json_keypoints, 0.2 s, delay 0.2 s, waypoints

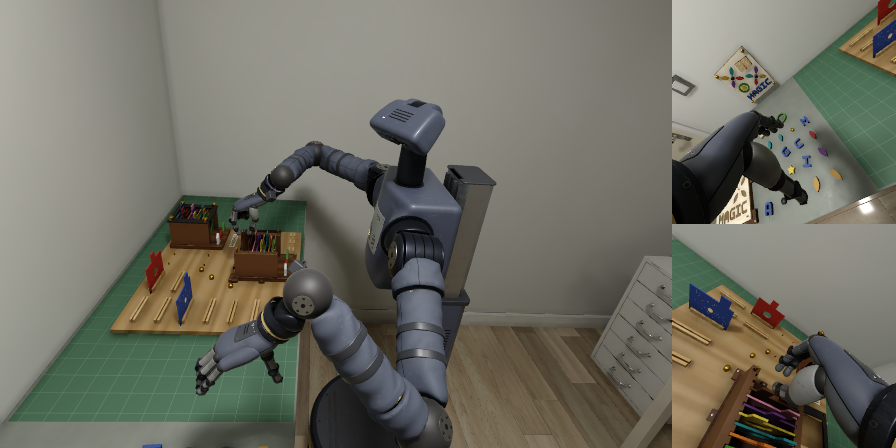R 511 -161 186, 8 1 -100, 100 -3 8, 15, tips 15 32 124, 23 62 126, 6 62 125, -10 40 66, -22 39 60. L 406 455 246, 0 0 -100, -100 0 0, 96, tips 15 12 123, 21 -106 124, 4 -106 125, -13 -107 122, -28 -104 102. Base. Camera 306 902 784, -7 -88 -46, -100 4 7
{"right": {"points": [501.8, -162.2, 306.0, 494.2, -160.0, 185.0, 528.7, -161.2, 187.8], "thumb": [15.0, 32.0, 124.4], "index": [23.3, 61.5, 125.7], "middle": [6.0, 61.9, 125.4], "ring": [-9.9, 40.2, 65.9], "little": [-21.5, 38.7, 59.8]}, "left": {"points": [406.2, 454.7, 366.0, 348.2, 454.7, 246.0, 464.2, 454.7, 246.1], "thumb": [15.0, 12.0, 123.1], "index": [21.1, -105.6, 124.2], "middle": [4.0, -106.2, 125.3], "ring": [-12.6, -106.9, 121.5], "little": [-28.1, -104.4, 102.2]}, "base": [0.0, 0.0, 0.000]}

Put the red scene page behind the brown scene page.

{"right": {"points": [587.5, -140.1, 307.1, 579.8, -138.0, 186.1, 614.5, -139.2, 188.9], "thumb": [15.0, 31.5, 124.4], "middle": [6.0, 61.9, 125.3], "ring": [-10.0, 41.1, 65.7], "little": [-21.3, 38.6, 59.9]}, "left": {"points": [406.9, 455.0, 365.6, 348.9, 455.0, 245.6, 464.9, 455.0, 245.6]}}
